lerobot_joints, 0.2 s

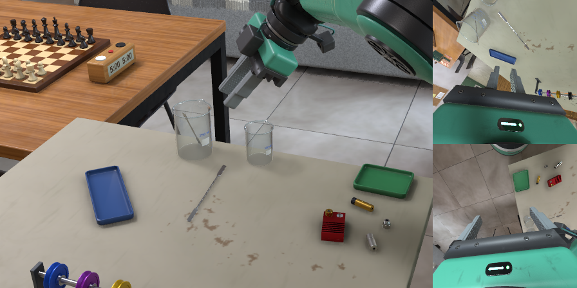R joints 132 33 -106 92 125 -97 57, 551 -154 275, 0 0 -100, 0 100 0, 110. L joints 130 11 -125 84 93 -69 114, 731 79 194, 58 23 -78, -65 71 -27, 25. Torso joints 460. Camera 243 911 651, 46 -74 -49, -86 -50 -5
{"right_j1.pos": 131.9, "right_j2.pos": 32.7, "right_j3.pos": -105.6, "right_j4.pos": 92.1, "right_j5.pos": 124.7, "right_j6.pos": -97.3, "right_j7.pos": 56.8, "right_grip.pos": 100, "left_j1.pos": 130.0, "left_j2.pos": 11.5, "left_j3.pos": -125.2, "left_j4.pos": 83.9, "left_j5.pos": 93.0, "left_j6.pos": -68.6, "left_j7.pos": 114.3, "left_grip.pos": 23, "t1.pos": 460.0}

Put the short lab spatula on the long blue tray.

{"right_j1.pos": 131.9, "right_j2.pos": 32.7, "right_j3.pos": -105.5, "right_j4.pos": 92.1, "right_j5.pos": 124.7, "right_j6.pos": -97.3, "right_j7.pos": 56.8, "right_grip.pos": 100, "left_j1.pos": 124.3, "left_j2.pos": 4.5, "left_j3.pos": -124.9, "left_j4.pos": 76.0, "left_j5.pos": 84.9, "left_j6.pos": -70.5, "left_j7.pos": 125.3, "left_grip.pos": 23, "t1.pos": 460.0}
